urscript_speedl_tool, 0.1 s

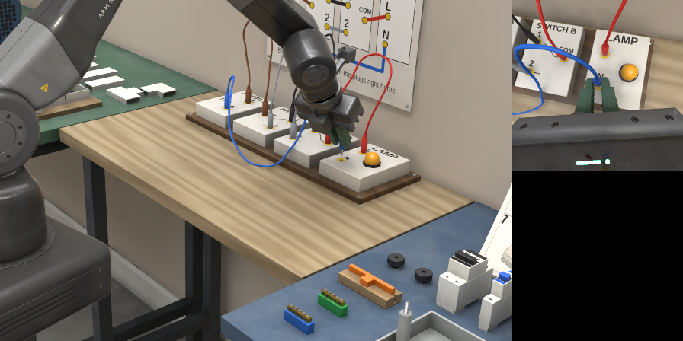R 174 584 1436, 33 81 49, 83 0 -56, 10. Base. Camera 1473, 1 41 91, 100 -3 0

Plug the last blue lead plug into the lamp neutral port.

speedl(in_tool([-0.013, 0.003, 0.026, 0.00, 0.00, 0.00]), a=5)
rq_move(255)
set_base([0.000, 0.000, 0.00])
